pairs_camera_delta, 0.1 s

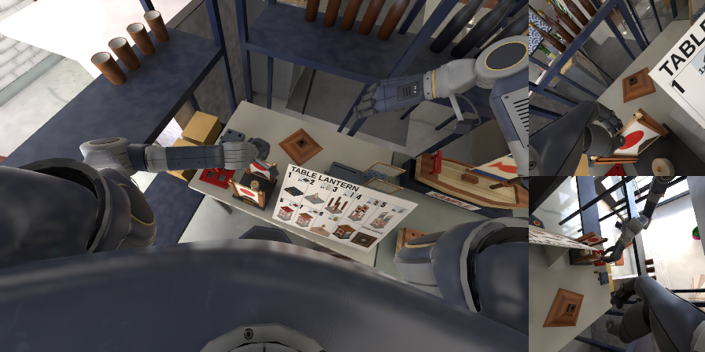R 299 -189 515, -11 -12 99, -98 19 -8, 24, tips 15 27 124, 23 66 126, 7 66 125, -10 40 66, -22 39 59. L -16 -60 682, -7 36 93, -50 79 -35, 0, tips 15 -39 125, 24 -56 125, 7 -54 125, -10 -42 57, -22 -41 52. Base. Head 8 67. Camera 805, 0 -39 -92

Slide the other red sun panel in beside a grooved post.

R: position x=+0 y=+0 z=+0 grip=+1 thumb thumb_x=+0 thumb_y=+0 thumb_z=+0 middle middle_x=+0 middle_y=+0 middle_z=+0 little little_x=+0 little_y=+0 little_z=+0 | L: position x=+0 y=+3 z=+8 rotation rx=+0.0 ry=+0.1 rz=-0.1 grip=-1 thumb thumb_x=-1 thumb_y=-9 thumb_z=-3 index index_x=-1 index_y=+3 index_z=-2 middle middle_x=-1 middle_y=+5 middle_z=-2 ring ring_x=+0 ring_y=+0 ring_z=+0 little little_x=+0 little_y=+0 little_z=+0 | base forward=+0 left=+0 turn_left=+0.0
